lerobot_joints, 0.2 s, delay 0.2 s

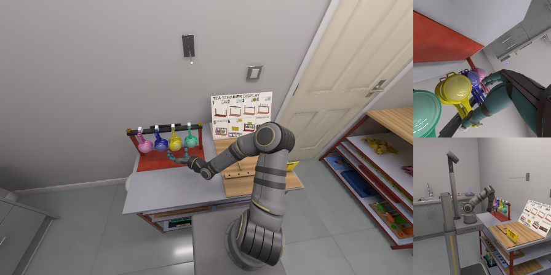R joints 29 49 47 133 -38 -55 -126, 484 235 983, 97 24 9, -20 94 -28, 81, tips 12 -8 104, 18 87 105, 4 87 105. Torso joints 582. Base. Head -8 47. Camera 18 148 1554, 67 -9 -73, -14 -99 0
{"j1.pos": 29.2, "j2.pos": 48.5, "j3.pos": 47.5, "j4.pos": 132.8, "j5.pos": -38.1, "j6.pos": -55.2, "j7.pos": -126.4, "grip.pos": 100, "thumb_x.pos": 12.4, "thumb_y.pos": -8.3, "thumb_z.pos": 103.9, "index_x.pos": 17.8, "index_y.pos": 87.1, "index_z.pos": 104.6, "middle_x.pos": 3.6, "middle_y.pos": 87.0, "middle_z.pos": 105.2, "t1.pos": 581.8, "forward.pos": 0.0, "left.pos": 0.0, "turn_left.pos": 0.0, "pan.pos": -8.0, "tilt.pos": 47.1}

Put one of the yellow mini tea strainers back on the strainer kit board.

{"j1.pos": 31.9, "j2.pos": 43.6, "j3.pos": 44.1, "j4.pos": 130.4, "j5.pos": -56.4, "j6.pos": -41.9, "j7.pos": -121.0, "grip.pos": 100, "thumb_x.pos": 12.4, "thumb_y.pos": -8.9, "thumb_z.pos": 103.9, "index_x.pos": 17.7, "index_y.pos": 87.5, "index_z.pos": 104.5, "middle_x.pos": 3.6, "middle_y.pos": 87.4, "middle_z.pos": 105.2, "t1.pos": 581.7, "forward.pos": 0.0, "left.pos": -0.2, "turn_left.pos": 0.0, "pan.pos": -8.0, "tilt.pos": 47.1}
